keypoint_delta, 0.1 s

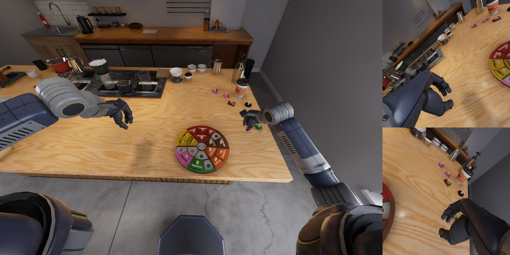R 298 512 446, -1 100 1, 10 -1 99, 20, tips 15 29 125, 24 65 126, 6 65 125, -10 40 66, -21 39 59. L -258 379 344, 0 100 0, -5 0 -100, 15, tips 15 -32 125, 24 -62 126, 6 -62 125, -9 -40 66, -21 -39 59. Base. Camera 1531, 0 76 65, 100 0 0

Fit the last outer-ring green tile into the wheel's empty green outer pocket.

R536501517490499499514499502t500500500i500500500m500500500r500500499l500500500 L500500500t500500500i500500500m500500500r500500500l500500500 B500500500
